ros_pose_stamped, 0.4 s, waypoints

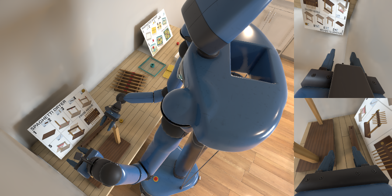R 508 64 91, 30 76 -58, 94 -34 5, 56. L 449 388 464, 84 -23 -49, 28 96 2, 50. Base. Camera 125 571 1234, 12 -58 -81, -97 -25 4
right_pose: {position: {x: 0.5082, y: 0.0637, z: 0.0907}, orientation: {x: -0.720, y: -0.519, z: -0.388, w: 0.247}}
right_gripper: {position: 0.0560}
left_pose: {position: {x: 0.4492, y: 0.3882, z: 0.4637}, orientation: {x: 0.125, y: 0.853, z: -0.061, w: 0.503}}
left_gripper: {position: 0.0504}
base: {forward: 0.0000, left: 0.0000, turn_left: 0.000}

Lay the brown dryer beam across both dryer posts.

right_pose: {position: {x: 0.5715, y: 0.0801, z: 0.0691}, orientation: {x: -0.734, y: -0.496, z: -0.385, w: 0.258}}
left_pose: {position: {x: 0.4487, y: 0.3880, z: 0.4639}, orientation: {x: 0.126, y: 0.853, z: -0.061, w: 0.504}}
base: {forward: -0.0002, left: -0.0001, turn_left: 0.000}
